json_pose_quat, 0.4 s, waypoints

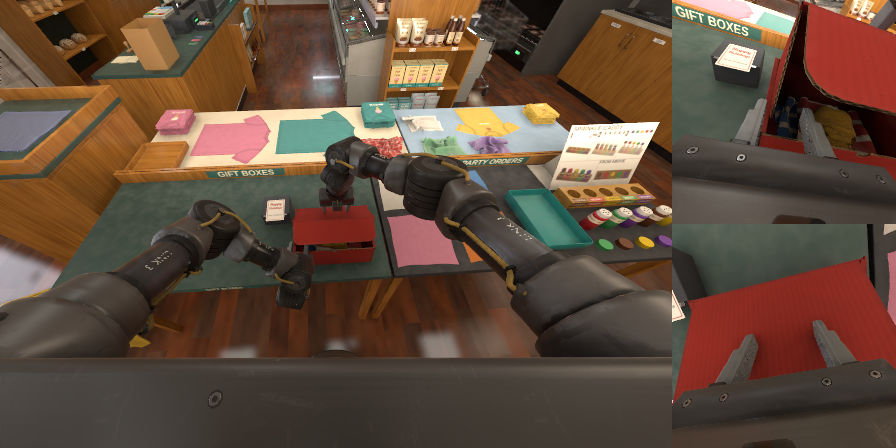R 644 0 997, 26 2 -97, 7 -100 0, 70. L 521 130 945, 95 3 -32, 5 -100 4, 42. Base. Head 0 54. Camera 123 0 1630, 58 0 -81, 0 -100 0
{"right": {"position": [0.644, 0.000, 0.997], "rotation": [0.007, -0.991, -0.035, -0.130], "gripper": 0.070}, "left": {"position": [0.521, 0.130, 0.945], "rotation": [0.001, 0.813, 0.031, 0.582], "gripper": 0.042}, "base": [0.000, 0.000, 0.000], "head": [-0.001, 0.950]}

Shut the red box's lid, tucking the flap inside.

{"right": {"position": [0.644, 0.000, 0.996], "rotation": [0.007, -0.991, -0.035, -0.129]}, "left": {"position": [0.498, 0.164, 0.961], "rotation": [-0.001, 0.846, 0.002, 0.533]}, "head": [-0.002, 0.949]}
